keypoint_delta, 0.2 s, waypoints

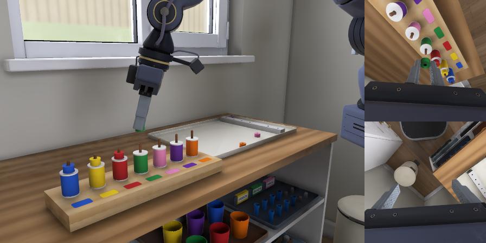R 602 -3 954, 0 100 0, -100 0 -8, 110. L -90 145 607, -26 97 0, 2 0 -100, 19. Base. Camera 289, 0 23 97, 100 0 0

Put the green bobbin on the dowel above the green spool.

L499502500499500504499500495 B500500500
